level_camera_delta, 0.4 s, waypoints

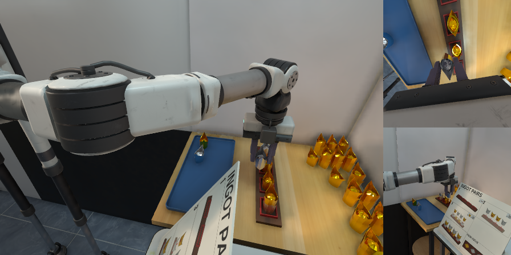R 177 370 440, 0 100 1, 97 0 -23, 31. Base. Camera 1233, -1 53 85, 100 2 0

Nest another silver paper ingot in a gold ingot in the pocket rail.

R530501493500500499499 B500500500
